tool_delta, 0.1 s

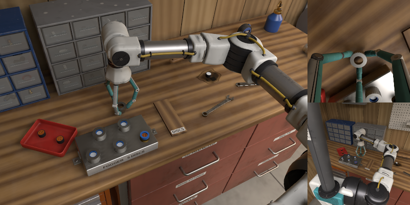R -93 702 648, 0 100 0, 76 0 -64, 35, tips 0 -24 199, 20 12 199, -21 14 199. Camera 725, 3 72 69, 100 -4 0

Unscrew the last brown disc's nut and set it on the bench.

R500500510501500501485t500508498i488494497m512493496
